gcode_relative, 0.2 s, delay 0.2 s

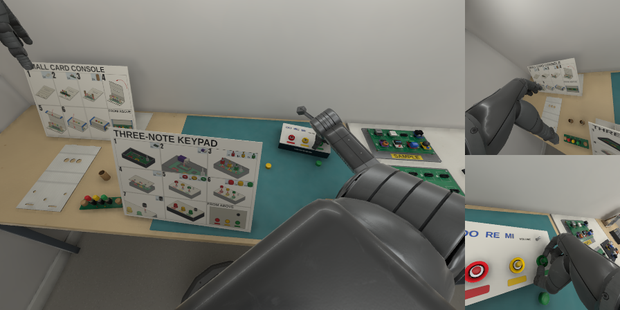R 271 -633 35, 1 0 -100, 5 -100 0, 11, tips 17 29 106, 18 65 107, 6 45 63, -10 43 56, -22 41 51. L 601 59 467, 0 0 -100, -100 0 0, 96, tips 15 12 123, 21 -106 124, 4 -106 125, -13 -107 122, -28 -104 102. Base. Head -35 52. Camera 54 -46 643, 50 -35 -79, -57 -82 0

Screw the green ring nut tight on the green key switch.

T1 G91 G1 X0.6 Y1.1 Z0.2 A-0.1 B-0.2 C-8.3 S0.0
T2 G91 G1 X0.5 Y-0.1 Z-0.2
